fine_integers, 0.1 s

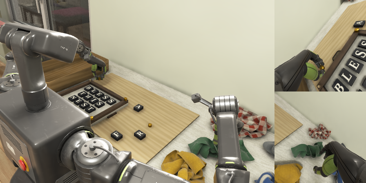R 481 -384 157, 0 0 -100, 100 -2 0, 29, tips 15 16 124, 15 77 126, 6 43 74, -10 40 66, -22 39 59. L 555 371 83, -1 0 -100, -92 38 1, 10, tips 15 -35 124, 24 -59 125, 6 -59 125, -10 -41 57, -21 -40 52. Base. Camera -211 -552 724, 66 54 -52, 66 -75 5
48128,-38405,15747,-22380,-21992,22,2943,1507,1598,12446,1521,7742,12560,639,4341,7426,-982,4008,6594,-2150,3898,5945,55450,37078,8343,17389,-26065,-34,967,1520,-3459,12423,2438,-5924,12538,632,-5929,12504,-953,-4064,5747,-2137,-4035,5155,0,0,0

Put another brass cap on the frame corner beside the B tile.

48154,-38387,15740,-22377,-21987,16,2983,1523,1604,12443,1525,7684,12538,641,4342,7436,-986,4003,6600,-2131,3900,5951,54367,41675,8120,16128,-26884,-173,0,1619,-4562,12102,2302,-5311,12347,615,-5457,12294,-963,-4063,5750,-2095,-4020,5154,-9,-10,2
